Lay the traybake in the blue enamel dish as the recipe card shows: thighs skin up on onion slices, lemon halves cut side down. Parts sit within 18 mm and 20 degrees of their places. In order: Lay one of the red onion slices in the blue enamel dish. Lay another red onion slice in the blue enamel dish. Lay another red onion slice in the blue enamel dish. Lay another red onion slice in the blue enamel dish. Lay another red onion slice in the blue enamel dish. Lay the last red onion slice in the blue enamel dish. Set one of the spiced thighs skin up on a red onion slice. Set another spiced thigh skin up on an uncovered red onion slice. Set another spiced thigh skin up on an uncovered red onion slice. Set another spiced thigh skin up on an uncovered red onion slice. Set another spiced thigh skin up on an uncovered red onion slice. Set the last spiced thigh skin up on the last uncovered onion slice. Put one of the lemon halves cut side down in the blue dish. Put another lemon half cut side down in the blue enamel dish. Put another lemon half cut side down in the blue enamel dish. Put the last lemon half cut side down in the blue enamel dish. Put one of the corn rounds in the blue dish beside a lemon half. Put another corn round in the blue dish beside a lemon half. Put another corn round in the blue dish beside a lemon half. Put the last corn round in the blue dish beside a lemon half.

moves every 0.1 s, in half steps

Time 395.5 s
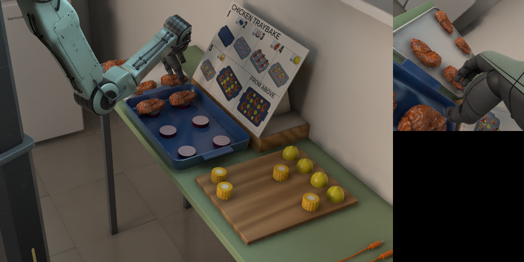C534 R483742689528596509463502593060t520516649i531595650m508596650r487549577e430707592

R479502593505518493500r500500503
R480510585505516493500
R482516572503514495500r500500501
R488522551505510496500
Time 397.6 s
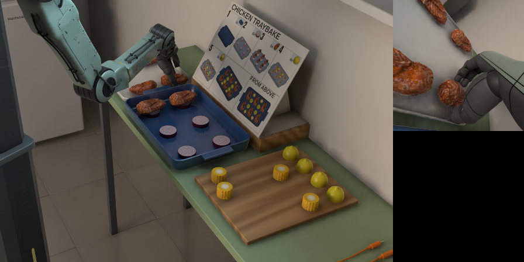C534 R479758709534594508477500597058t520517649i530595650m508594650r487548579e428704602

Rt500499500i500489500m500490500
Ri500501500m500495500
Rt500505499i500500499m500500499
Rt501513499i500500499m500501499r500500497
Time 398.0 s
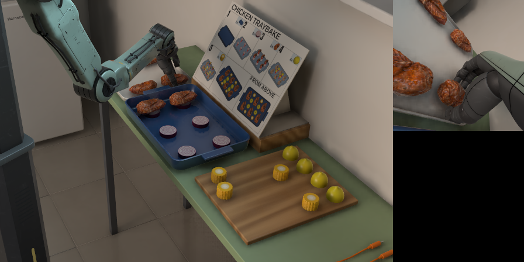C534 R479758709534594508477500597053t519517649i531591650m508587650r487548579e428704602

Rt501518498i500495499m500498499r500500496
R500486500t501513499m499495499
R498464501i499492500m499493499r500500497
R499446490t501512498r500500497
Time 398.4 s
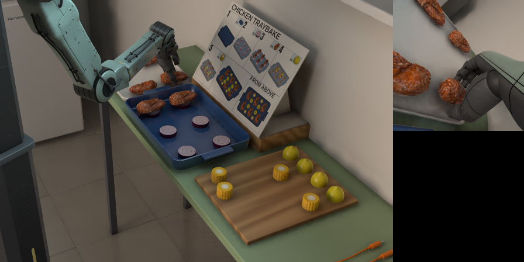C534 R479754710534594508477500597050t520521649i531591650m508589650r487548575e428704602

R501436470498498501500r500500497
R504444445498494501500r500501497
R506466420500492500500m500495498r500501497
R510486403500490500500
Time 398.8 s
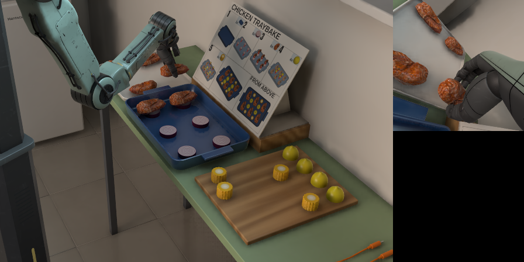C534 R479743698533594510473500596049t520521649i530590650m508589650r487549571e426707595

R513494400498490501500r500501497
R517498402498490501500
R523500403498488501500
R530502405497488500500r500502499
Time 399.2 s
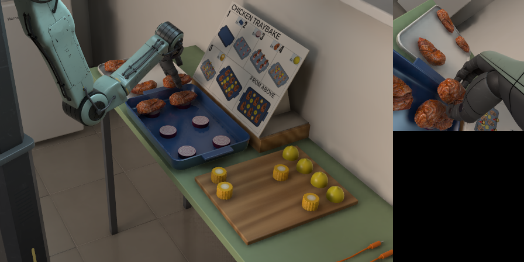C534 R483742677532594513465499594049t520521649i530590650m508589650r487550568e423711582

R537502407497490500500
R544502409498490501500
R551502411498490501500
R554504418497490500500
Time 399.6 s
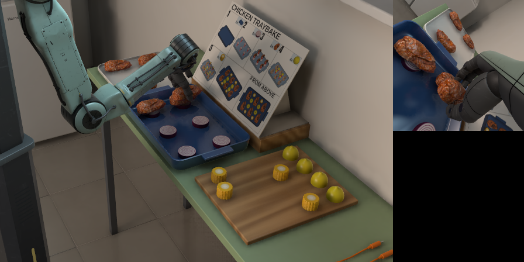C534 R492742657531594516458499591049t520521649i530590650m508589650r487552568e424712576

R552504428497490500500
R545506442497492500500
R535506455497494500500
R521506472
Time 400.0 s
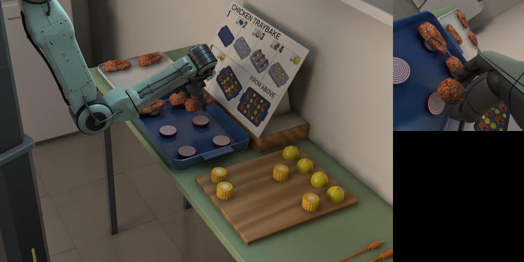C534 R502743644530594517452499587049t520521649i530590650m508589650r487552568e429711574

R508502488
hold
hold
hold
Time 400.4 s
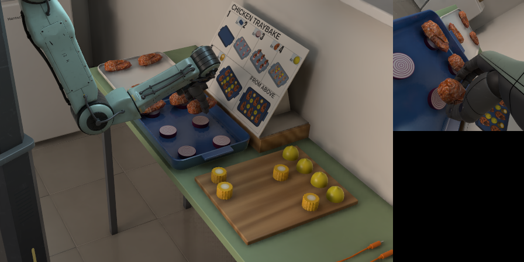C534 R503744642530594517451500587049t520521649i530590650m508589650r487552568e429711574

R500522500
R500542500
R500544500500498500500
R500534500t500513498m500495499
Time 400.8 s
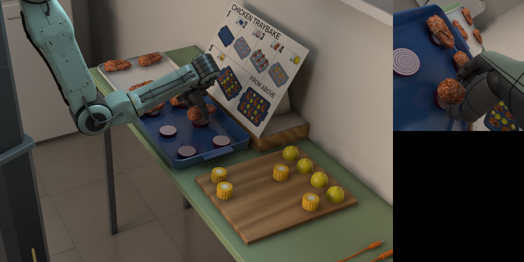C534 R503751642530594517451500587049t520521649i530590650m508589650r487552568e428711574

R499518498
R499504498
hold
hold
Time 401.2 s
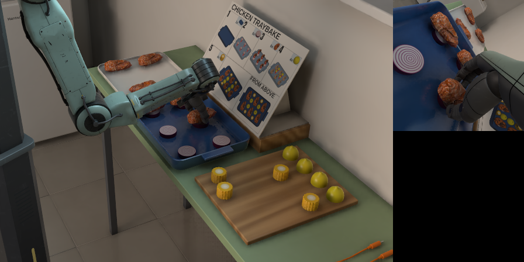C534 R503753642530594517451500587049t519521649i530590650m508589650r487552568e428711574

hold
R500502500t500510499i500495499m500496499
R500504500t500503500i500498500m500499500
Rt500499500i500501500m500501500
hold
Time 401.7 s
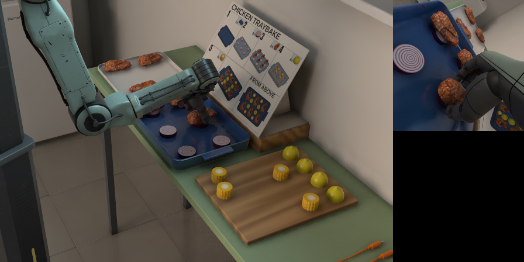C534 R503754642530594517451500587052t519519649i530591650m508590650r487552568e428711574

Ri500501500m500501500
R500496500t500499500i500501500m500501500
R500474500t500497500i500503500m500503500
R498450504t500495500i500504500m500504500
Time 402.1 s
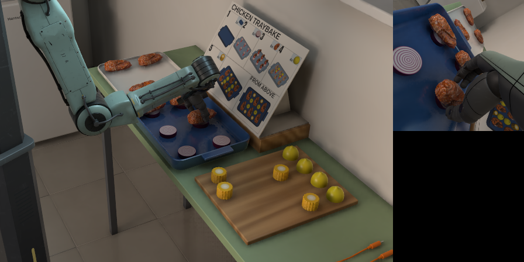C534 R503750642530594517451500587056t519518649i531594650m508592650r487552568e428711574

R488446526t500497500m500504500r500498504
R475456552t501500500r500497507
R465474576r500497508
R459490591500498500500r500499507
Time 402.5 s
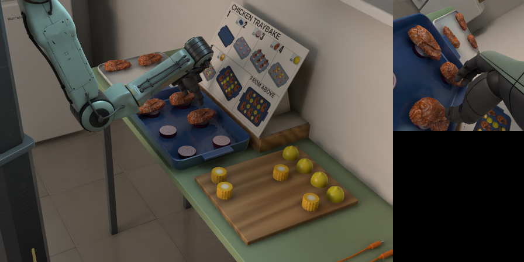C534 R497742655530594516451501587060t519516649i531596650m508595650r487549575e429710577

R456498597r500499505
R454500595r500500503
R456500594503498500500
R456500594r500500501
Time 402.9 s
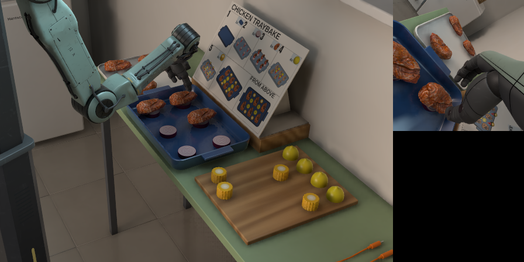C534 R487742676530594516450501586060t520517649i531596650m508595650r487549579e429709585

R454500595503498500500
R456500597
R456500597503498500500
R457500596
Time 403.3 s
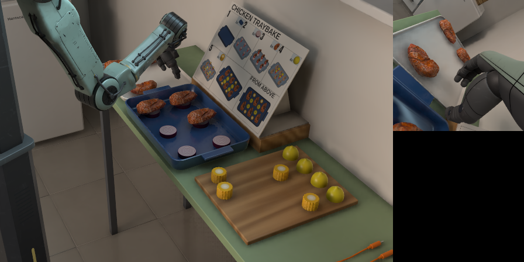C534 R477742698529594517449501586060t520517649i531596650m508595650r487548580e430706595

R457500596502498499500
R456498594
R456498594503498500500
R456500597
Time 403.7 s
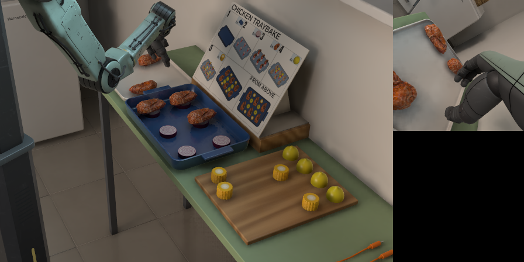C534 R468742719529594517448501585060t520517649i531596650m508595650r487548580e431700609

R456502597501498502500
R456506594
R459510589503498500500
R464514579
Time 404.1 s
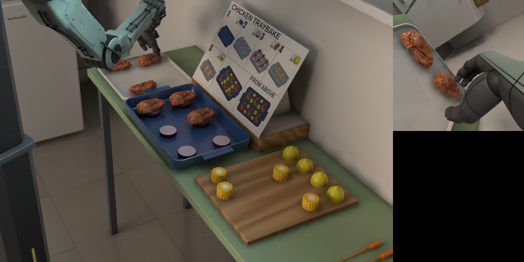C534 R458744739529594517447501585060t520517649i531596650m508595650r487548580e430690624

R475518560502498499500
R482520538
R491514518503498500500
R498506504
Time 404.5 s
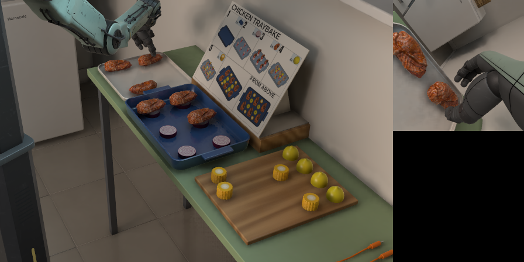C534 R454747747529594518446501584060t520517649i531596650m508595650r487548580e430683633

R503500500
hold
R502504499t500498500i500501500m500502500
R500524500i500502500m500503500
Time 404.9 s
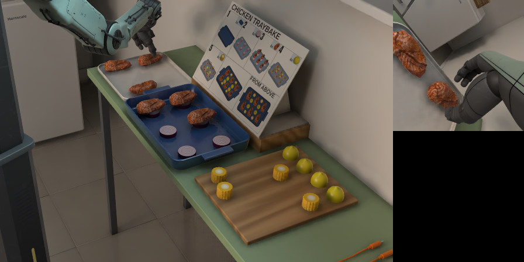C534 R455748747529594518446500584061t520516649i531597650m508596650r487548580e430683633

R500544500t500498500
R501548502
R500540500
R502522499
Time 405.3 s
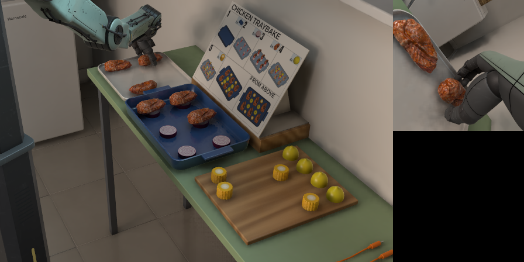C534 R455758747529594518446500584064t520515649i530598650m508598650r487548580e431680635

hold
hold
hold
Rt500502500i500499500m500498500
Rt500506500i500495500m500494500
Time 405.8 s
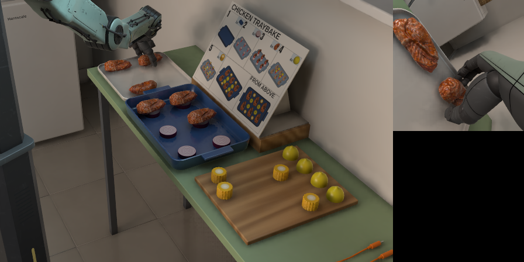C534 R455758747529594518446500584063t520516649i530598650m508597650r487548580e431680635

Rt500509500i500492500m500491500
Rt500511500i500489500m500490500
Rt500509500i500493500m500494500
Rt500501499i500499499m500499499
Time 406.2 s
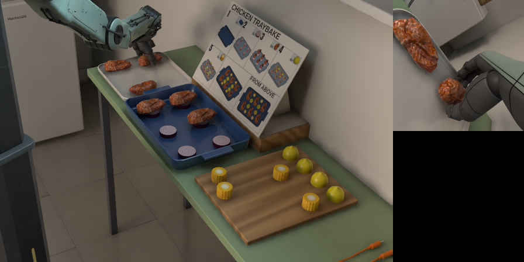C534 R455757747529594518446500584051t519521649i531592650m508590651r487548580e431680635

Rt501506499i500497499m500497499r500500497
Rt501512498i500495499m500495498r500500496
hold
Rt501513498i499493499m499493498r500500496
Rt501513498
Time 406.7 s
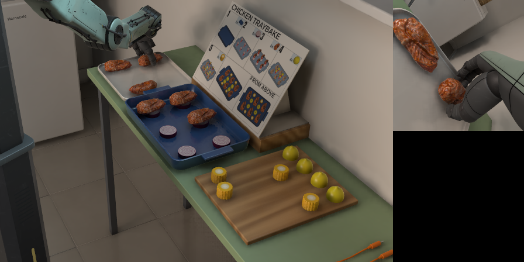C534 R455758747529594518446500584050t519522649i531592650m508590650r487548575e431680635

Rr500500497
Ri500493499r500501497
hold
R500496500r500501497
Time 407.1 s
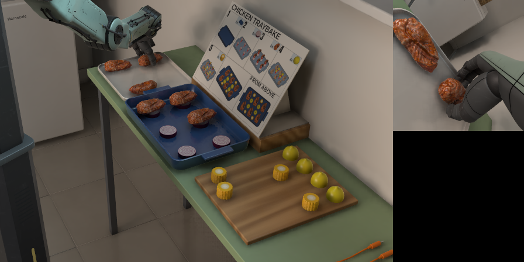C534 R455758747529594518446500584049t519522649i531591650m508590650r487549571e431680635

R502474496
R505448488r500501497
R517444467
R525454448
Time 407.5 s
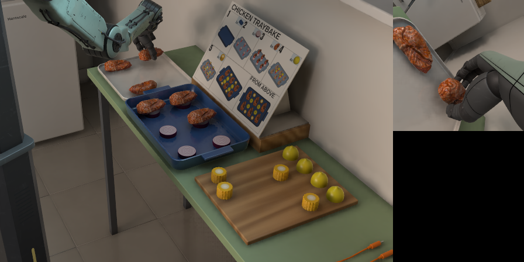C534 R457749743529594519446500584049t520522649i531591650m508590650r487550568e430686629

R530462436500502500500r500501499
R540472423
R545482410
R547490403
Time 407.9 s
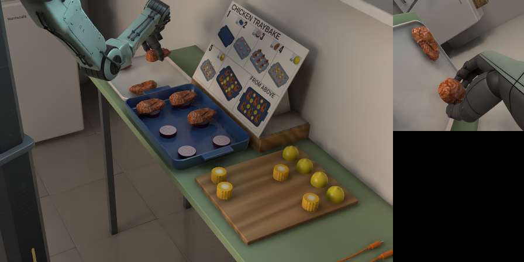C534 R465743727529594519447499585049t520522649i531591650m508589650r487551567e431696615

R547496401
R547500401497502500500
R549500402
R549500402
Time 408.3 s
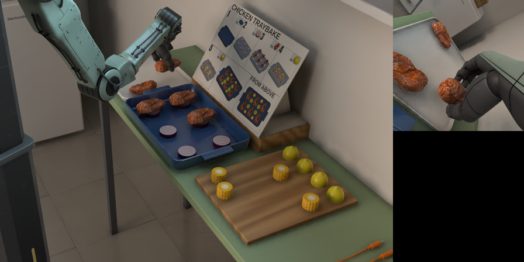C534 R475742705529594519447500585049t520522649i531591650m508589650r487551567e431703601

R549500402498502501500
R549500402
R549500402
R547500403497502500500
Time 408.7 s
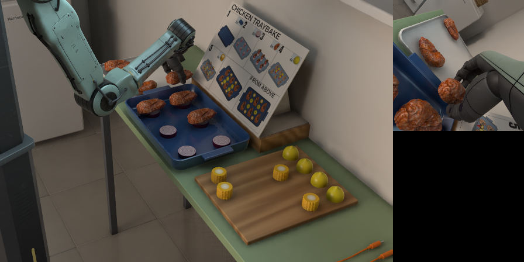C534 R485742683529594519448499585049t520522649i531591650m508589650r487551567e431707589

R547500403
R547500401
R549500402499502498500
R549500402
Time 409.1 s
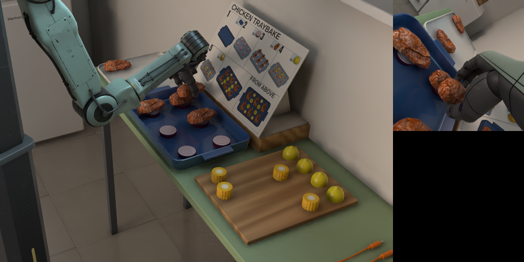C534 R496742662529594518449499586049t520522649i531591650m508589650r487551567e430709580

R549500402
R549500402497502500500
R549500402
R549500402
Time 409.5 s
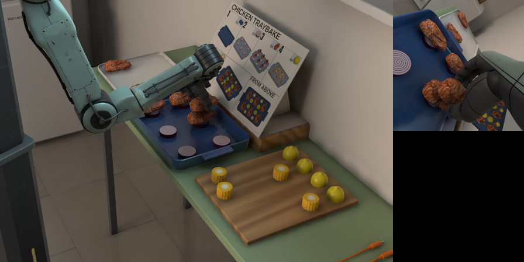C534 R506742640530594518450500586049t520522649i531591650m508589650r487551567e432710574

R547500403498502501500
R545502408
R541504419
R531506435
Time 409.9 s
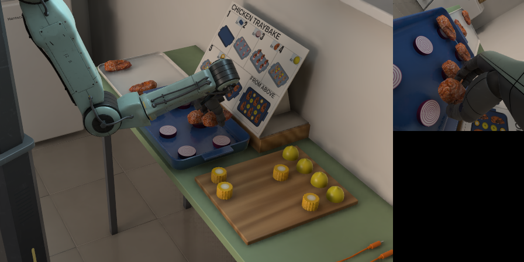C534 R516743620529594518450499587049t520522649i531591650m508589650r487551567e437709570

R521506454499502498500
R510502478
R503500495
hold
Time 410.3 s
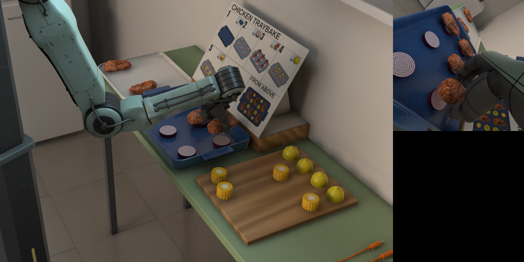C534 R519744614530594517451499587049t520522649i531591650m508589650r487551567e438708568

hold
R500522500
R500542500
R500542500
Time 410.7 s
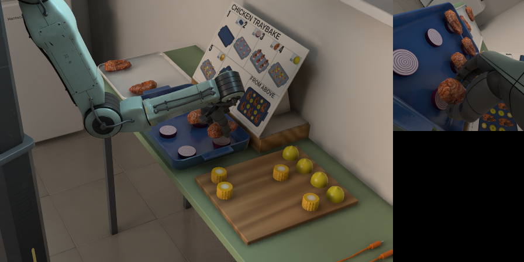C534 R519749614530594517451500587049t520522649i531591650m508589650r487551567e437709568

R500532500
R499520498
hold
hold
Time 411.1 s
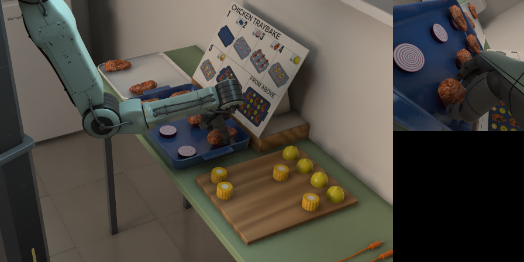C534 R519753614530594517451500587049t520522649i531591650m508589650r487551567e437709568

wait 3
R498498501
hold
hold
Rt500513498i499493499m501494499
hold
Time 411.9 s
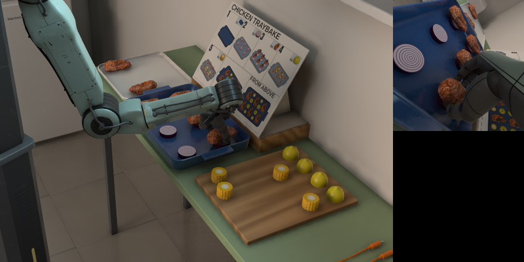C534 R519753614530594517451500587049t520522649i531591650m508590650r487551567e437709568

Rt500510498i499495499m500495499
R500502500t500503500i500498500m499498500
Rt500499500i500501500m499500500
Rm500501500
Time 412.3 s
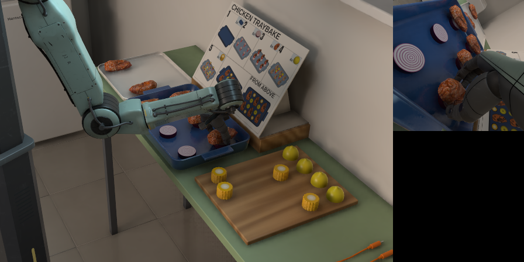C534 R519754614530594517451500587052t519520649i531592650m508590650r487551567e437709568

R500500500i500501500
Rt500499500i500501500m500501500
R499496498t500497500i500503500m500503500
R499472498t500496500i500504500m500504500
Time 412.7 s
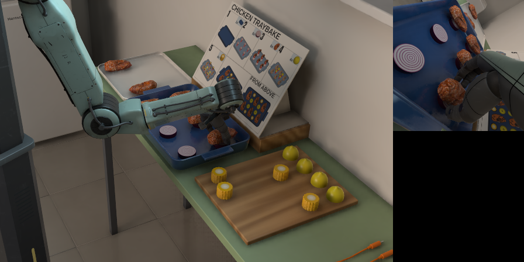C534 R519753614530594517451500587056t519518649i531594650m508593650r487551567e437709568

R495450504i500502500r500499502
R484446524t500499500r500498506
R463456546498502501500m500501500r500499506
R447476568498504501500r500499507
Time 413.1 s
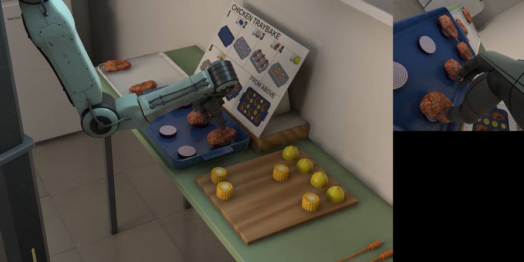C534 R513742621530594516452501588060t519516649i531596650m508595650r487550573e435709569

R438492578500504500500r500499506
R434498583501506502500r500499505
R434500583503506500500r500499503
R436500582503504500500r500500502
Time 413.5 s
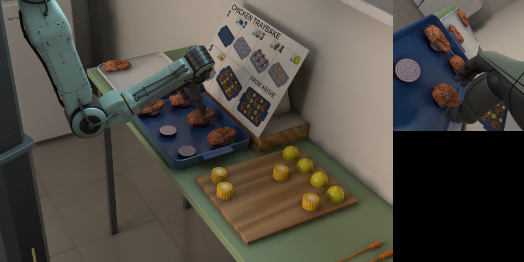C534 R499742639531594514456501590060t519516649i531596650m508595650r487548579e425712572

R434500581503504500500
R434500583502504499500
R434500584500504500500
R434500584501506502500
